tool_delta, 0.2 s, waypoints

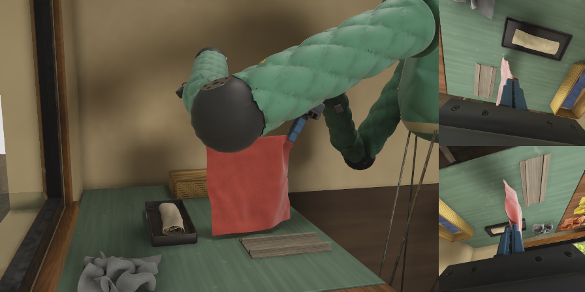R 211 192 1196, -45 89 -11, 23 0 -97, 3. L -22 192 1142, 1 100 0, -23 0 97, 2. Base. Camera 467, 0 18 98, 100 -1 0

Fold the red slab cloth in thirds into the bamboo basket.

R503500504500500500501 L500500506500500500501 B500500500
